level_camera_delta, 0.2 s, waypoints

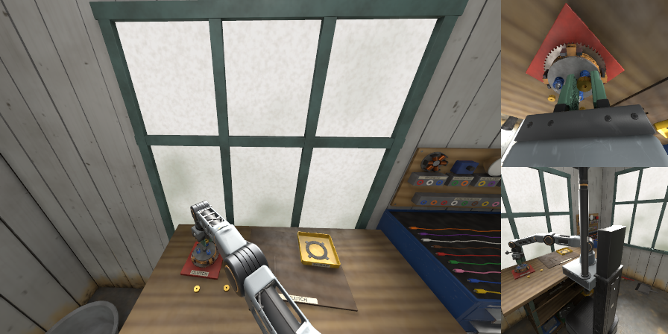R -213 676 551, -2 100 3, 68 -1 73, 23. Base. Camera 771, 0 46 89, 100 0 0

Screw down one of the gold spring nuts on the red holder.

R500499500500500500510 B500500500
